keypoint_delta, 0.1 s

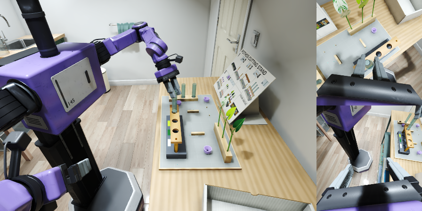R -235 342 236, -8 66 75, 95 -17 25, 94. L 53 409 668, 35 86 -37, -73 0 -68, 24. Base. Camera 1449, -3 57 82, 100 6 0

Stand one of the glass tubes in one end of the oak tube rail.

R500500500 L500512500505500504496500496 B500500500
